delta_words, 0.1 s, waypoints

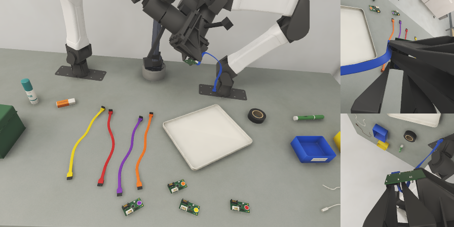R 106 328 553, 84 53 -7, -31 60 74, 13. L 86 348 575, -40 57 -71, -84 -54 4, 24. Camera 570, 6 71 70, 100 -9 0

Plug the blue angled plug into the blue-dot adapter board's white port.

R left 3 up 3 near 1 tipaway 0 close 5 L left 3 up 3 tipleft 1 close 5
